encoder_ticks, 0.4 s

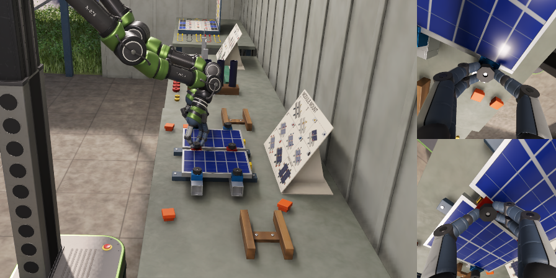R joints -21 36 34 -18 -106 -26, 558 -71 100, 0 0 -100, 67 74 1, 21, tips 0 -18 144, 12 18 145, -12 21 146. L joints -5 30 44 18 -110 27, 557 143 101, 1 0 -100, -93 -36 -1, 20, tips 0 19 144, 12 -19 146, -12 -18 146. Torso joints 837. Base. Camera 519 -1685 845, 5 91 -41, 100 -3 5
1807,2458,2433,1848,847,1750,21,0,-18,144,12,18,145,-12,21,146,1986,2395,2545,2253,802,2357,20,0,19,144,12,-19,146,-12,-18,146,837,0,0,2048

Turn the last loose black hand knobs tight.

1889,2466,2420,2240,848,2331,6,0,2,135,12,4,140,-12,3,139,1901,2399,2541,1852,797,1751,5,0,-2,135,12,-1,140,-12,-1,139,837,0,0,2048
